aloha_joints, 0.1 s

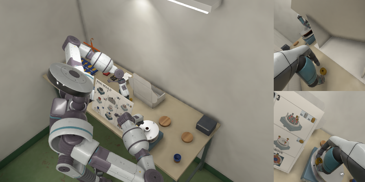R joints 83 27 -96 136 27 -81 72, 402 126 936, 0 1 -100, 77 64 1, 7, tips 12 38 154, 32 76 155, 9 55 88. L joints 99 106 -120 120 115 -37 -78, 315 476 845, 0 0 -100, -42 91 0, 25, tips 21 -26 153, 22 -89 155, 9 -54 93. Torso joints 518. Base. Camera 388 -939 2440, 2 69 -72, 100 -7 -4
[1.719, 1.851, -2.101, 2.102, 2.015, -0.644, -1.356, 0.21, 0.021, -0.026, 0.153, 0.022, -0.089, 0.155, 0.009, -0.054, 0.093, 1.448, 0.465, -1.676, 2.375, 0.475, -1.410, 1.250, 0.06, 0.012, 0.038, 0.154, 0.032, 0.076, 0.155, 0.009, 0.055, 0.088, 0.518, 0.000, 0.000, 0.000]

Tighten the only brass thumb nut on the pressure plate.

[1.719, 1.852, -2.100, 2.102, 2.015, -0.644, -1.356, 0.21, 0.021, -0.027, 0.153, 0.022, -0.090, 0.155, 0.009, -0.054, 0.093, 1.447, 0.465, -1.676, 2.376, 0.473, -1.411, 1.251, 0.00, 0.025, 0.048, 0.151, 0.025, 0.067, 0.152, 0.009, 0.055, 0.087, 0.518, 0.000, 0.000, 0.000]
